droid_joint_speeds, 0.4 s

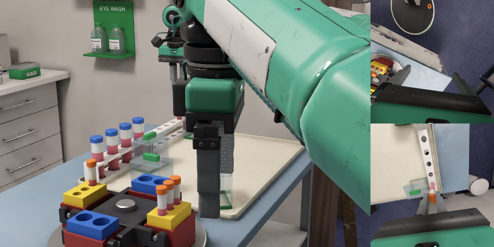R joints 99 63 -99 58 -86 91 -77, 636 -651 1025, -1 0 -100, 95 -30 -1, 18. L joints 107 75 -81 133 -69 105 -118, 379 326 1133, 0 0 -100, 0 100 0, 110. Torso joints 640. Base. Camera 306 843 1354, 20 -94 -28, -98 -20 -2

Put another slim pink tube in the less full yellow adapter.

[0.29, -0.08, -0.01, 0.21, 0.03, 0.27, 0.29, 1.00, -0.01, 0.00, 0.00, 0.00, -0.01, -0.01, 0.00, 0.00, 0.004, 0.000, 0.000, 0.000]
